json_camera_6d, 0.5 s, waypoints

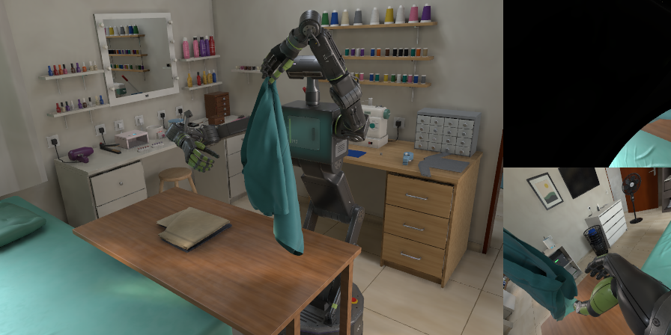R -143 -32 1478, 90 44 -2, -19 34 -92, 60, tips 15 9 125, 21 84 125, 4 85 125, -13 85 121, -28 87 109. L 65 -289 1317, -58 80 15, 9 25 -96, 0, tips 15 -45 124, 22 -53 126, 3 -48 124, -12 -46 122, -28 -49 109. Base. Camera 1644, -5 -94 -34
{"right": {"position": [-0.143, -0.032, 1.478], "rotation": [0.401, -0.832, -0.384, -0.188, 0.335, -0.923], "gripper": 0.060, "thumb": [0.015, 0.009, 0.125], "index": [0.021, 0.084, 0.125], "middle": [0.004, 0.085, 0.125], "ring": [-0.013, 0.085, 0.121], "little": [-0.028, 0.087, 0.109]}, "left": {"position": [0.065, -0.289, 1.317], "rotation": [0.811, 0.543, 0.218, 0.090, 0.251, -0.964], "gripper": 0.000, "thumb": [0.015, -0.045, 0.124], "index": [0.022, -0.053, 0.126], "middle": [0.003, -0.048, 0.124], "ring": [-0.012, -0.046, 0.122], "little": [-0.028, -0.049, 0.109]}, "base": [0.000, 0.000, 0.000]}

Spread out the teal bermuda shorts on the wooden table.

{"right": {"position": [-0.139, -0.038, 1.469], "rotation": [0.416, -0.846, -0.333, -0.057, 0.341, -0.938], "gripper": 0.060, "thumb": [0.015, 0.010, 0.125], "index": [0.021, 0.085, 0.125], "middle": [0.004, 0.085, 0.125], "ring": [-0.013, 0.085, 0.121], "little": [-0.028, 0.087, 0.109]}, "left": {"position": [0.071, -0.294, 1.330], "rotation": [0.791, 0.610, 0.037, -0.053, 0.129, -0.990], "gripper": 0.000, "thumb": [0.022, -0.088, 0.095], "index": [0.018, -0.024, 0.111], "middle": [0.005, -0.037, 0.118], "ring": [-0.012, -0.046, 0.122], "little": [-0.028, -0.049, 0.109]}, "base": [0.000, -0.001, -0.001]}
